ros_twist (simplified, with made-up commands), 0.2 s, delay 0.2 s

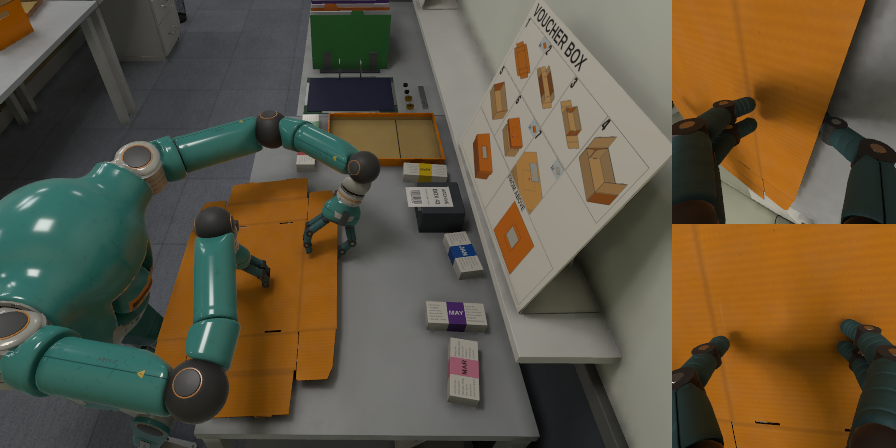R 356 76 35, -3 21 -98, 99 14 -1, 109, tips 0 -64 145, 12 62 147, -12 62 147. L 537 188 39, -36 -29 -89, 90 13 -41, 55, tips 0 37 146, 12 -35 146, -12 -35 147. Base. Camera 683 -520 871, -11 69 -72, 99 15 -1

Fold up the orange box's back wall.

right_twist: {linear: {x: -0.002, y: 0.002, z: -0.036}, angular: {x: 0.01, y: -0.01, z: 0.00}}
right_gripper: {position: 0.110}
right_thumb: {thumb_x: 0.000, thumb_y: 0.000, thumb_z: 0.000}
right_index: {index_x: 0.000, index_y: 0.000, index_z: 0.000}
right_middle: {middle_x: 0.000, middle_y: 0.000, middle_z: 0.000}
left_twist: {linear: {x: 0.000, y: 0.000, z: 0.000}, angular: {x: 0.00, y: 0.00, z: 0.00}}
left_gripper: {position: 0.044}
left_thumb: {thumb_x: 0.000, thumb_y: -0.006, thumb_z: -0.003}
left_index: {index_x: 0.000, index_y: 0.000, index_z: 0.000}
left_middle: {middle_x: 0.000, middle_y: 0.000, middle_z: 0.000}
cmd_vel: {linear: {x: 0.000, y: 0.000}, angular: {z: 0.00}}
